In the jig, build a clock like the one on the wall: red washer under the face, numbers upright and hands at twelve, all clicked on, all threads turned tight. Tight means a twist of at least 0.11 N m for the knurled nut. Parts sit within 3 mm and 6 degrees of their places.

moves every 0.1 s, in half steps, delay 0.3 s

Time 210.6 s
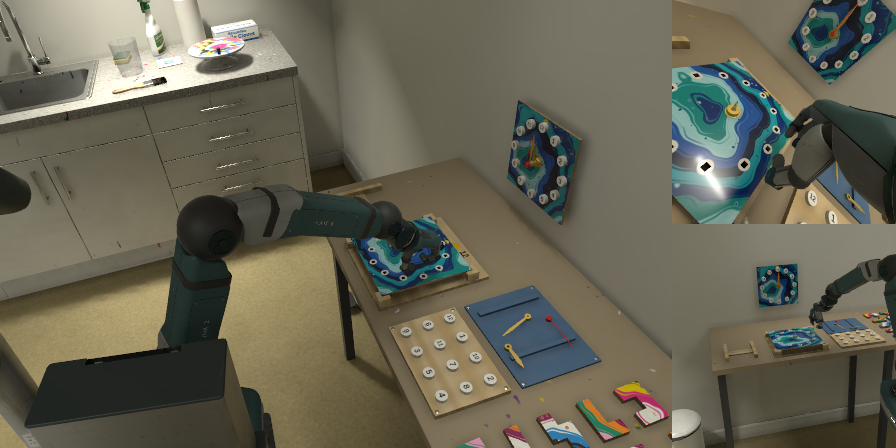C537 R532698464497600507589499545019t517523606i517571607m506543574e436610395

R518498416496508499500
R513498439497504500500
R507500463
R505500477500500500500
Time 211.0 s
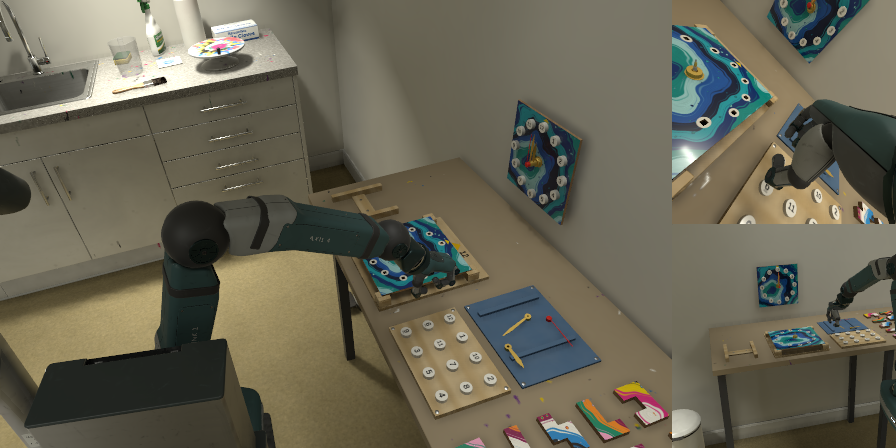C537 R536698443499600502592500538019t517523606i517571607m506543574e433609390

hold
hold
hold
hold
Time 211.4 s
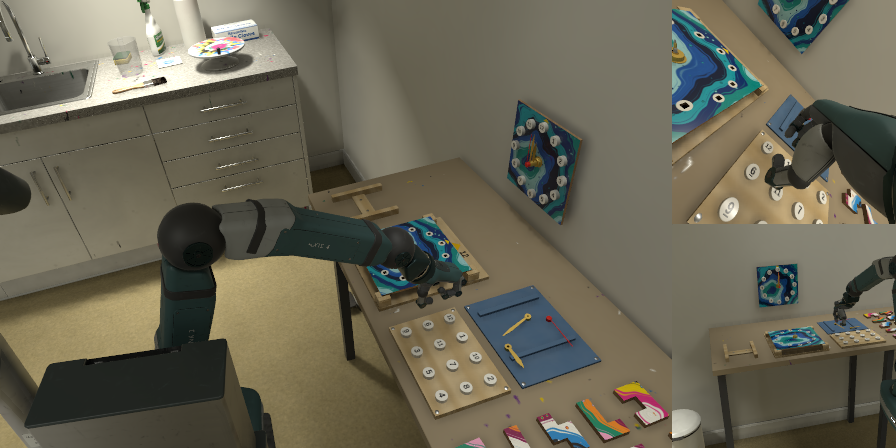C537 R538697437500600500593500536019t517523606i517571607m506543574e432609388

R501500484
R504500481
R505500480
R502500483
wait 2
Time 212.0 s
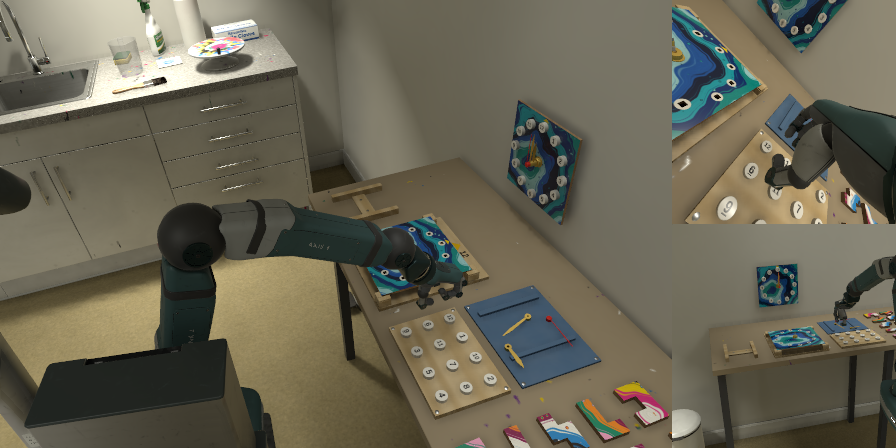C537 R538697436500600500593500536019t517523606i517571607m506543574e432609388

hold
B499500502
B492500513
B482500531
B473499544
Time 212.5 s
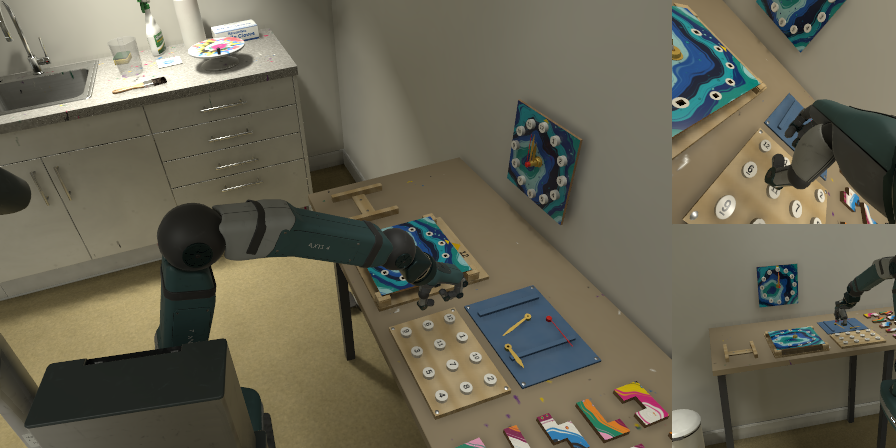C537 R538697436500600500593500536019t517523606i517571607m506543574e432609388

B468499549
R496500510 B467499549
B472499546
B479500536
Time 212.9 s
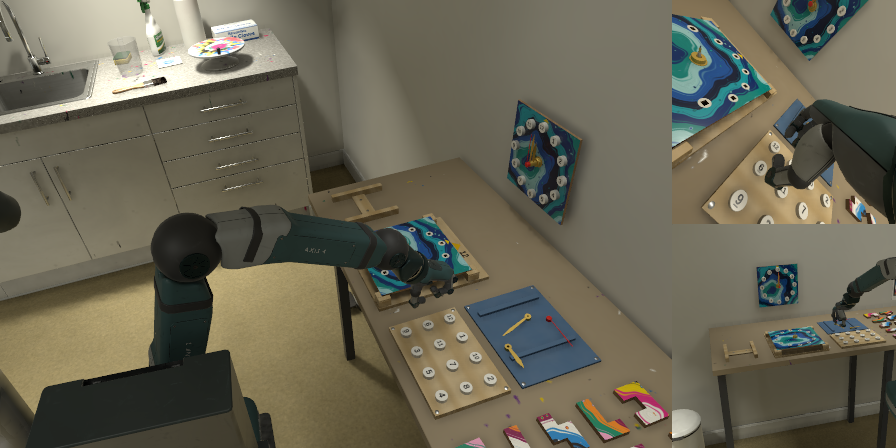C537 R533697438499600501589500545019t517523606i517571607m506543574e431609383

B490500517
R481506529 B493500503
B484500498
R485502519499502499500 B468500495
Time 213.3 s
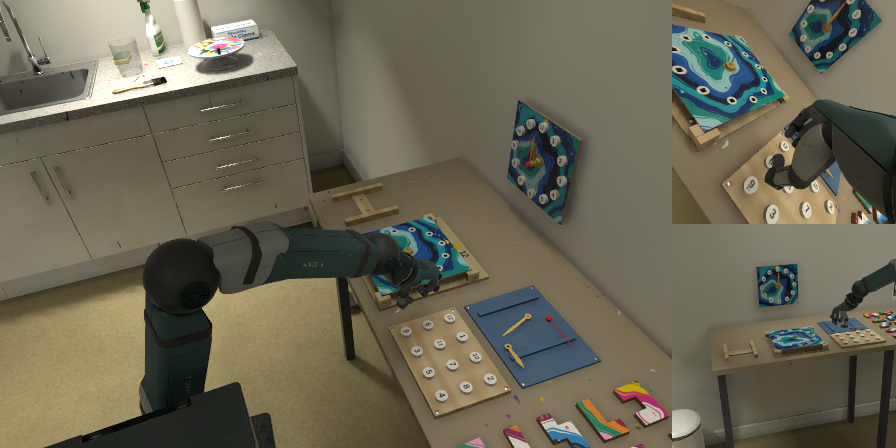C537 R527696438499600502582500557019t517523606i517571607m506543574e432609374

B454501489
B445501485
R507506504 B442501485
B442502485
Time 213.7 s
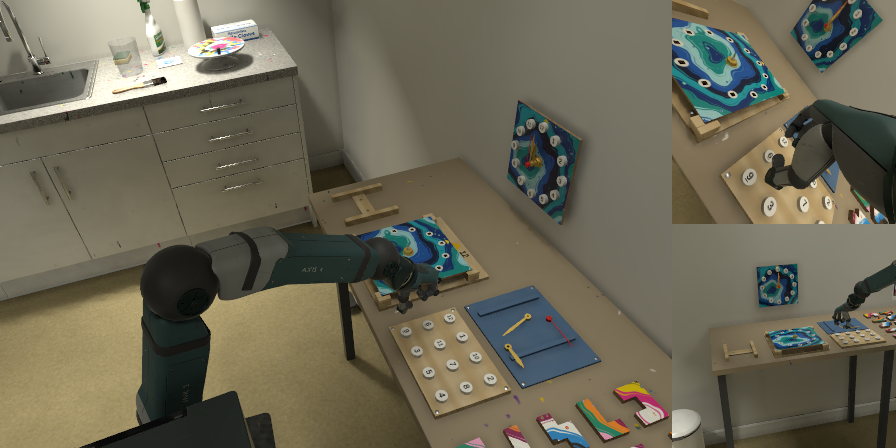C537 R527697434500600501582500557019t517523606i517571607m506543574e436609367

B447502487
B456501490
B468501493
B483501495
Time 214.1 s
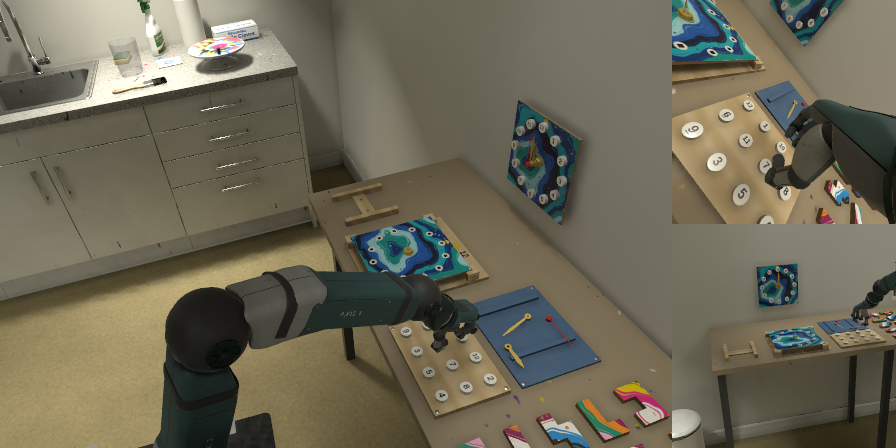C537 R541699408498600500585501553019t517523606i517571607m506543574e445609344

hold
hold
hold
hold
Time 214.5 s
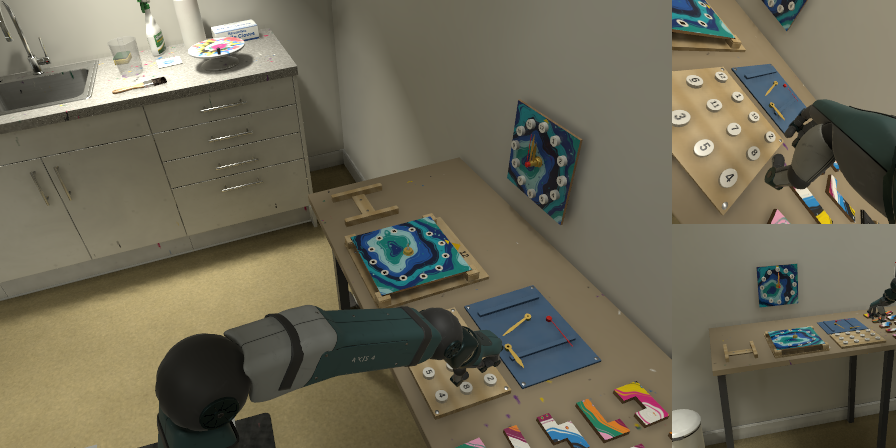C537 R547697390499600501586500551019t517523606i517571607m506543574e449609329

hold
hold
hold
R492502506 B500500500
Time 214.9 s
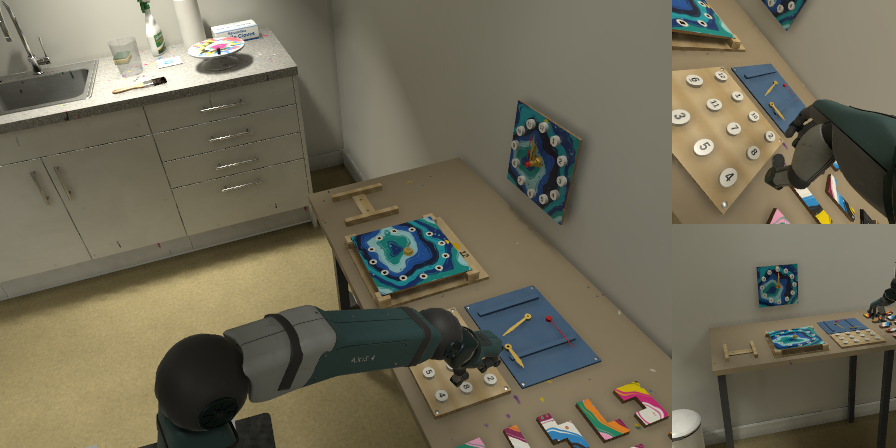C537 R546697391499600501586500551019t517523606i517571607m506543574e449609329

R492502506499498499500
R492500509497496497500
R492500509497496497500
hold
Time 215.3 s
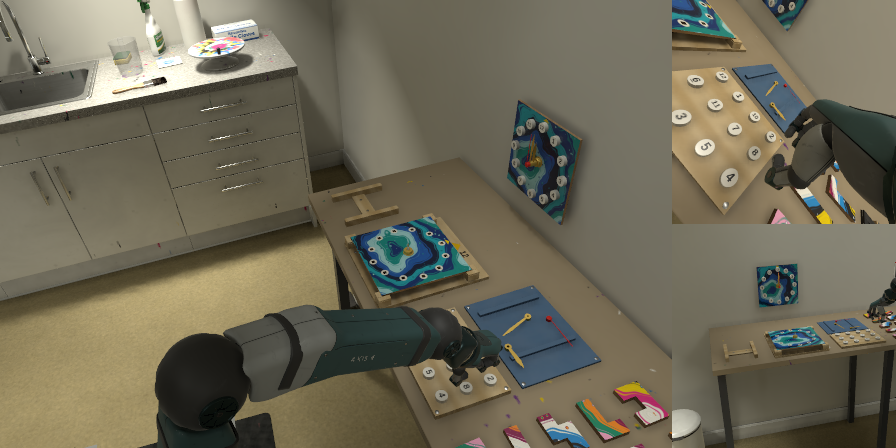C537 R546697391499600501586500552019t517523606i517571607m506543574e449609329

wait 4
R492500509
R489500512500500500500
R488500513
R488500513
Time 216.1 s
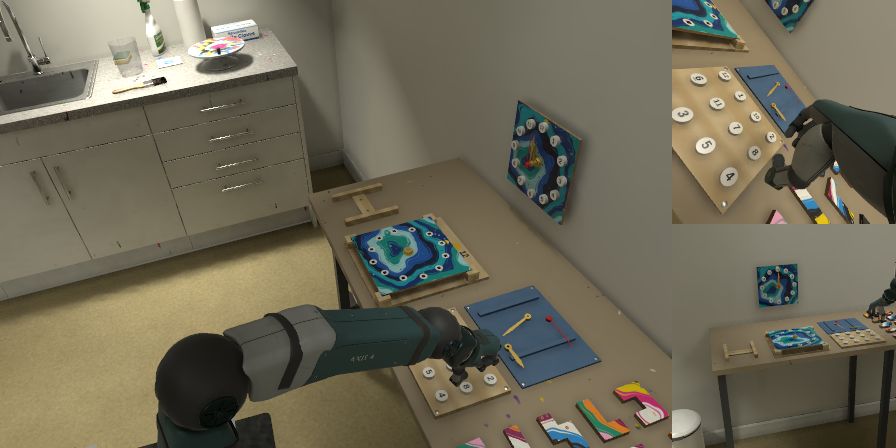C537 R546697392500600499584500554019t517523606i517571607m506543574e449609329

R489500512500500500500
hold
hold
hold
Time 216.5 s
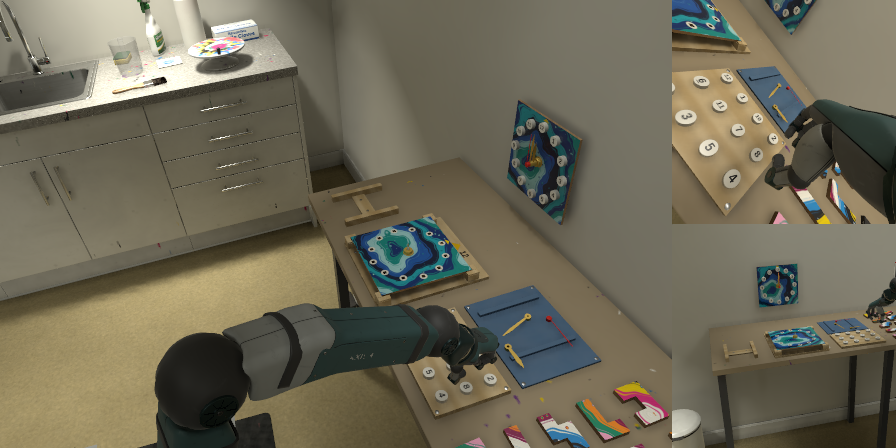C537 R545697393500600500584500554019t517523606i517571607m506543574e449609329

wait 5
R493500507
hold
hold
R491500533500496500500
R491500563500490500500
R492502588499486499500
R491500604499484499500
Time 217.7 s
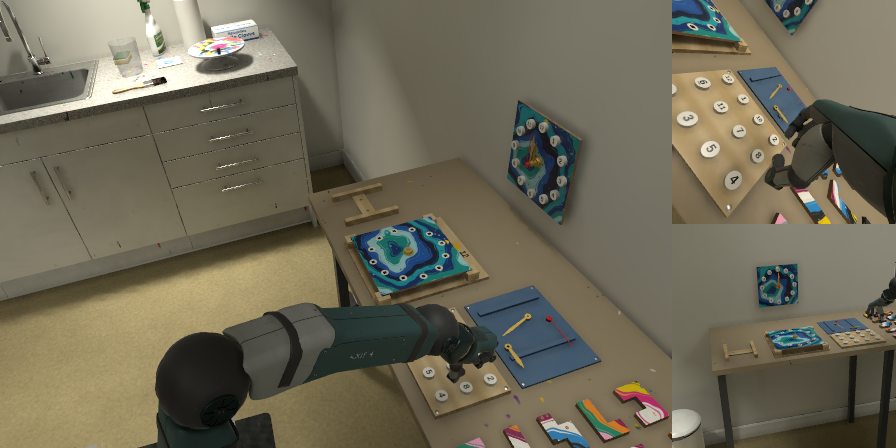C537 R545697393500600500584500554019t517523606i517571607m506543574e449609330

R488500612499484499500
R486500615501484499500
R484500614501486499500
R484500608501488499500
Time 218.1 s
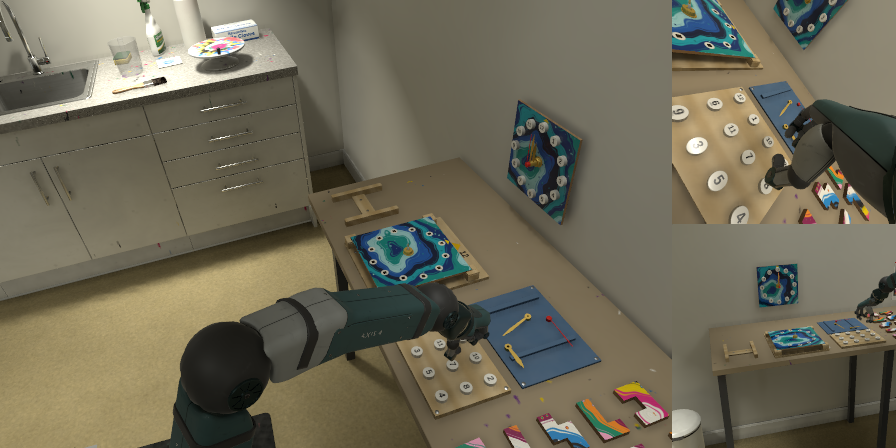C537 R545697409500600499578501562019t517523606i517571607m506543574e454611336

R485502590500490497500
R484500564500494497500
R483500539
hold
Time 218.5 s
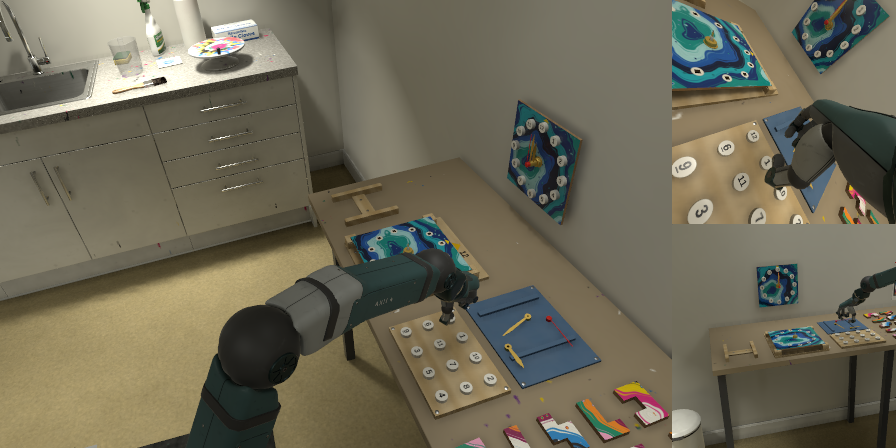C537 R545697431500600499571501570019t517523606i517571607m506543574e461617348

hold
hold
hold
hold
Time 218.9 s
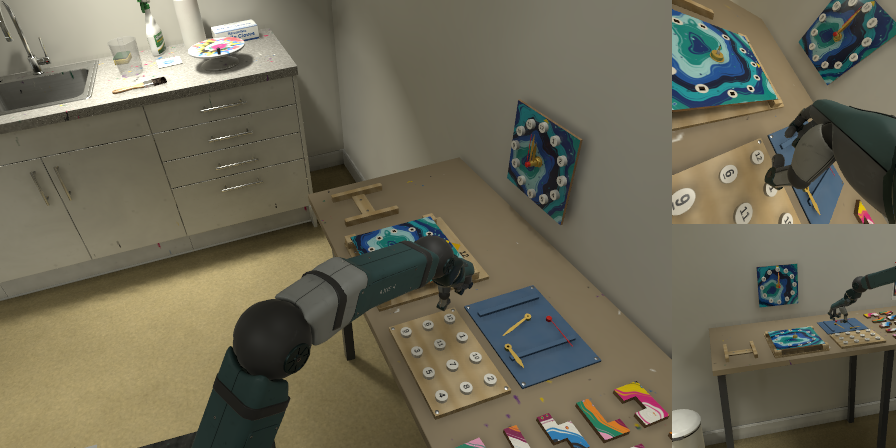C537 R545697438500600500568500573019t517523606i517571607m506543574e463620352

R482500511499500499500
hold
R483500509
hold
hold
